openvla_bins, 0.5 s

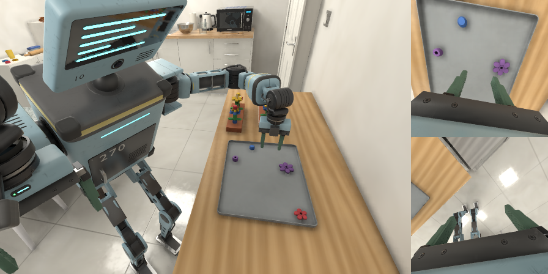R -225 140 311, 5 81 58, -64 47 -61, 110. L 266 35 836, 4 81 58, 96 13 -25, 55. Base. Camera 1429, -5 -81 -58

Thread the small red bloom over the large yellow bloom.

128 128 128 128 128 128 255 148 193 61 127 130 130 127 128 128 128
